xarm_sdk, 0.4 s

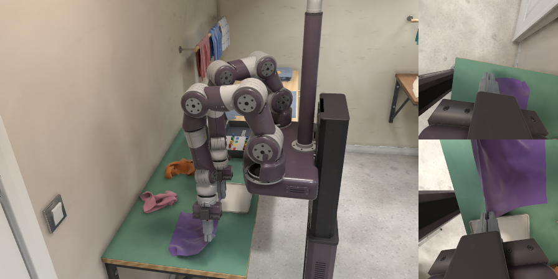R 252 8 129, -8 21 -98, 100 4 -7, 6. L 246 258 130, -7 33 -94, 100 3 -6, 2. Base. Camera -45 1204 1040, 24 -85 -47, -97 -24 -6
right.set_servo_cartesian([252.1, 8.3, 128.6, -175.8, -12.0, 91.3])
right.set_gripper_position(52)
left.set_servo_cartesian([246.4, 258.3, 130.4, -176.3, -19.6, 90.4])
left.set_gripper_position(18)
base.move(0.0, 0.0, 0.0)

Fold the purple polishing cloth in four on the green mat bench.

right.set_servo_cartesian([225.0, 4.9, 118.3, -171.1, -11.9, 90.1])
right.set_gripper_position(0)
left.set_servo_cartesian([215.4, 259.7, 119.6, -172.0, -19.8, 89.2])
left.set_gripper_position(47)
